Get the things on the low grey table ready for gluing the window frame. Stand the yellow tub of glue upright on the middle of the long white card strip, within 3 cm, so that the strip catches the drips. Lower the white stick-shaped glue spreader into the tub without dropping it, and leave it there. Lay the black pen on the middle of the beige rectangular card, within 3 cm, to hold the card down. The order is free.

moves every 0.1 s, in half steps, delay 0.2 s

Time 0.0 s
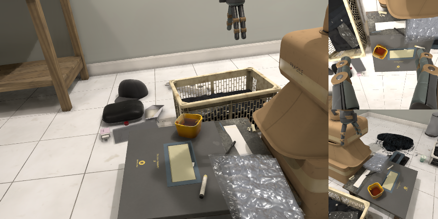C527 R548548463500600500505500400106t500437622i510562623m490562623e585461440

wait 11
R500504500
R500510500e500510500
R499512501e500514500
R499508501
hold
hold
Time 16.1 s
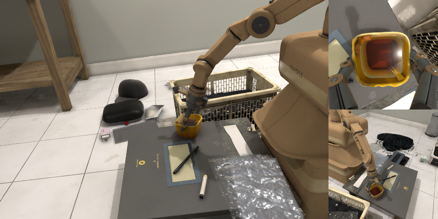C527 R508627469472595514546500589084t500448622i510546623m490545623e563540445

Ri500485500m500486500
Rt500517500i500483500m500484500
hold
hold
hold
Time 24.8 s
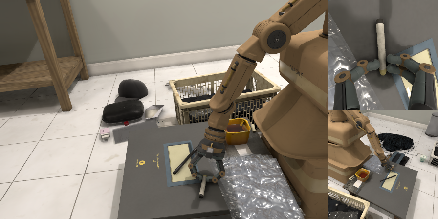C527 R513638401468588465406477527008t500488609i510511609m490510609e561545423

Rt500498499i500495500m500501500
Rt500502498i500499499m500498499
Rt500505497i500499498m500496498
Ri500499498
hold
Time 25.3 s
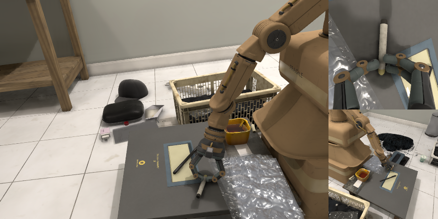C527 R513638401468588465407477527006t500488609i510507609m490509609e561545423

hold
R500478500499500499500i500499500m500496498
R500454503497502497500
R508436512500504494500
R519428523502510490500
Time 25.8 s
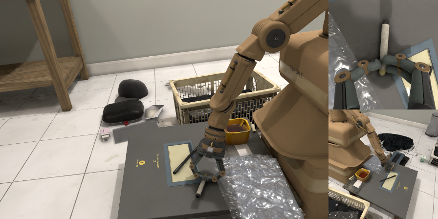C527 R513635401469588465406478527004t500489608i510505608m490509609e557538423

R536428541506524480500
R551434560508534471500
R560444570507540469500
R563452573509544472500
R561464571523540475500
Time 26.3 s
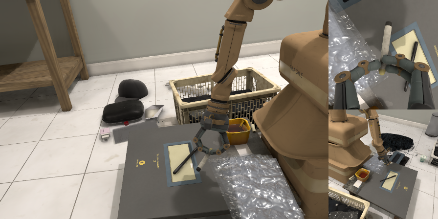C527 R523616414479595476413493549004t500489608i510505608m490509609e552511428

R559476568535532478500
R559488565543528479500
R557498567549526479500
R553500565543528476500
R549502561531534471500
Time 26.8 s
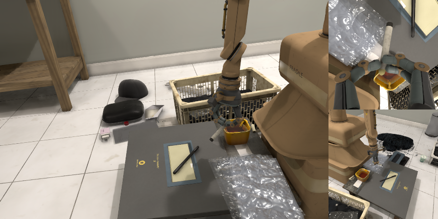C527 R537610432493600506429490570004t500489608i510505608m490509609e553501427

R542502551511544471500
R534502542495550474500
R526502536484552483500
R522502532478552488500
R519500526478544494500
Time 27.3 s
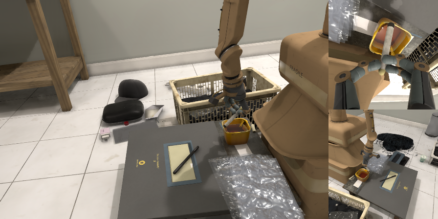C527 R549610446522596516457495590003t500489608i510505608m490509609e553505436

R514500520482534498500
R505500511489520500500t500503499m500495498
hold
hold
hold
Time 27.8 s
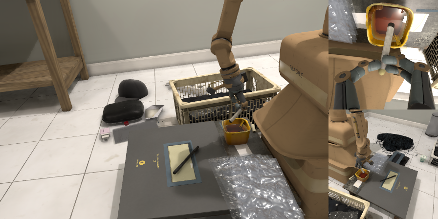C527 R552610451527596492488512599004t500489609i510505608m490509609e556507447

R501520501
R501540501
R500548500
R500548500
R500546500
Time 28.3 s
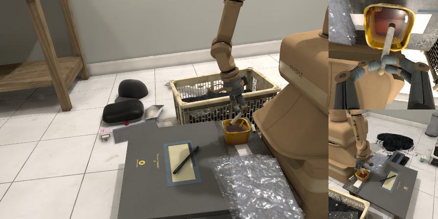C527 R552615451528596492488512599004t500489609i510505608m490509609e556514447

R500540500
R499530501
R499522501
hold
R500504500
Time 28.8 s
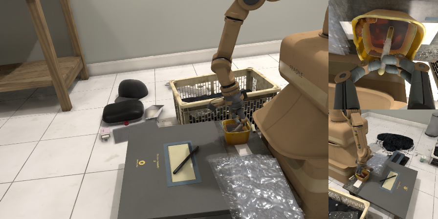C527 R552626451528596492488512599004t500489609i510505608m490509609e557524447

hold
hold
hold
hold
hold
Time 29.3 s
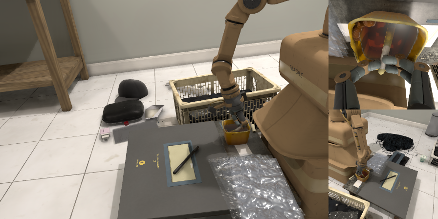C527 R552627451527596492487511599004t500489609i510505608m490509609e557524447

hold
Rt500502499m500497499
Rt500499500m500499500
Ri500501500m500501500
Rt500498500i500502500m500502500
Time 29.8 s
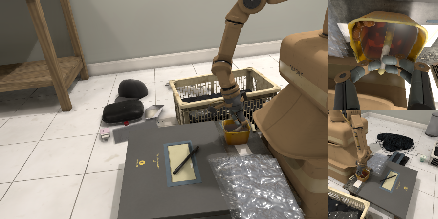C527 R552627451527596492487511599004t500489609i510505608m490509609e557524447

Rt500497500i500503500m500503500
Rt500495500i500508501m500506500
Rt500497499
Ri500506501m500503500
hold
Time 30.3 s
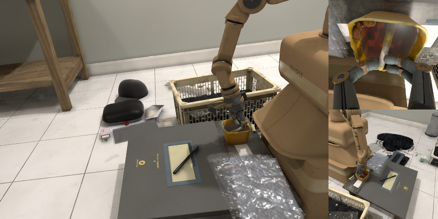C527 R552627451527596492487511599012t500485609i510510608m490513609e557524447

hold
hold
Ri500501500
hold
hold
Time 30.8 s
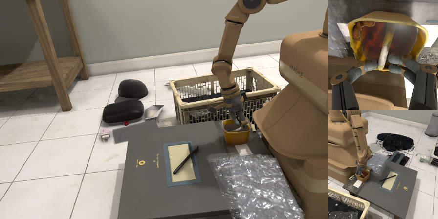C527 R552627451527596492487511599016t500484608i510514609m490514609e557524447

R499476501
R497448500
R492426500
R483412499500500497500
R475404499
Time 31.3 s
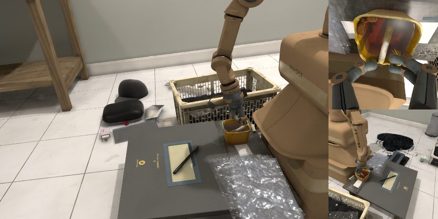C527 R552620451527596493487511599016t500484608i510515609m490514609e556514447

R472408499499500499500
R476424498
R482446498
R492472500
hold
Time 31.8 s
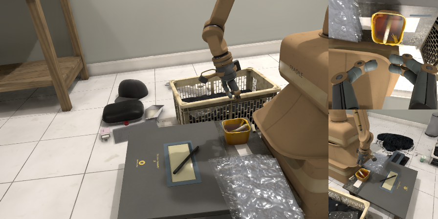C527 R545597451527596493487511599016t500484608i510515609m490514609e557497445

hold
R500500500
hold
hold
hold
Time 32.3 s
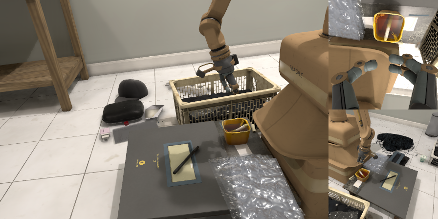C527 R545595451528596492487512599016t500484608i510515609m490514609e557496444

hold
hold
hold
hold
hold
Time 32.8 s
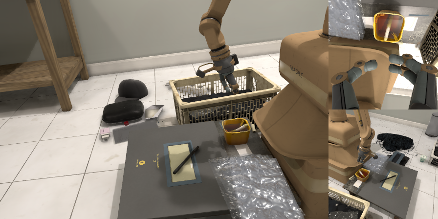C527 R545595451528596492487512599016t500484608i510515609m490514609e557496444

hold
hold
hold
hold
hold
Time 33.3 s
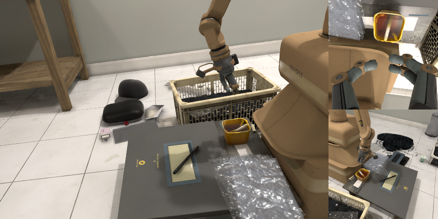C527 R545595451528596492487512599016t500484608i510515609m490514609e557496444

hold
hold
hold
hold
hold
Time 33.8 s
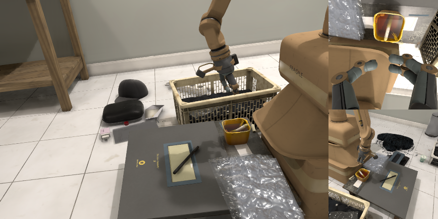C527 R545595451528596492487512599016t500484608i510515609m490514609e557496444

done
